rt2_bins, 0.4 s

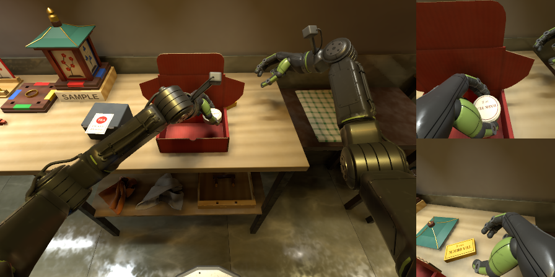R 691 -181 148, -5 71 -71, 100 7 0, 52, tips 15 13 124, 24 80 125, 6 80 125, -10 40 66, -21 39 60. L 566 -15 98, 15 -54 -83, -96 -29 1, 52, tips 15 -13 124, 24 -79 126, 6 -81 125, -10 -43 56, -22 -42 51. Base. Head 0 50. Camera 101 -1 539, 64 0 -77, 0 -100 0

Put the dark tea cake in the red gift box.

0 128 128 128 128 128 128 118 128 128 128 128 128 128 128 128 128 128 128 128 128 128 128 127 129 86 128 128 128 155 128 128 128 128 127 128 128 128 128 128 128 128 128 128 128 128 128 128 128 128
